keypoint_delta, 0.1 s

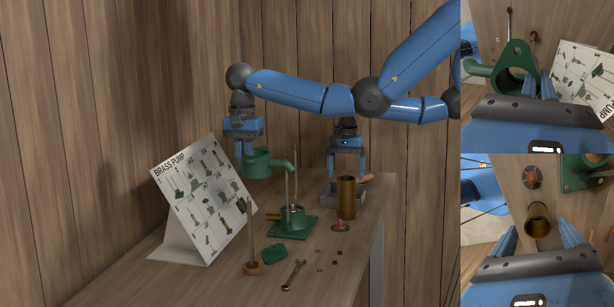R 323 571 1696, 0 100 0, -93 0 36, 83. L 12 436 1424, 0 100 0, -93 0 37, 11. Base. Camera 1497, -2 27 96, 100 6 0

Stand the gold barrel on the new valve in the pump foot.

R500520500500501500500500500 L500497501513500494492500502 B500500500
